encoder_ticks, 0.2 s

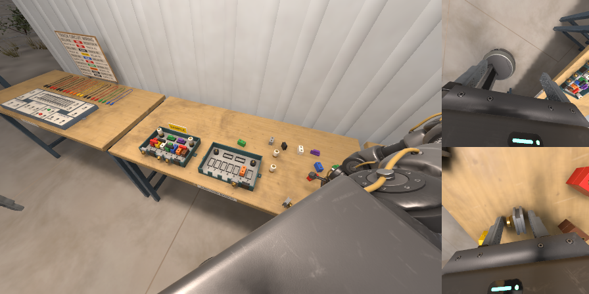R joints 48 91 -116 104 -22 -13 61, 163 -596 21, 0 0 -100, 56 -83 0, 51. L joints 132 52 -127 124 -75 19 -147, 430 370 373, 0 0 -100, 84 -54 0, 110. Torso joints 912. Base. Head -28 49. Camera 119 -37 755, 58 -31 -75, -48 -88 0
2589,3080,730,3236,1795,1903,2742,51,3553,2640,599,3453,1200,2267,376,110,912,0,0,2048,1724,2603

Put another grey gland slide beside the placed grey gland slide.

2589,3080,730,3236,1795,1902,2742,13,3553,2640,599,3453,1200,2267,376,110,912,0,0,2048,1724,2603
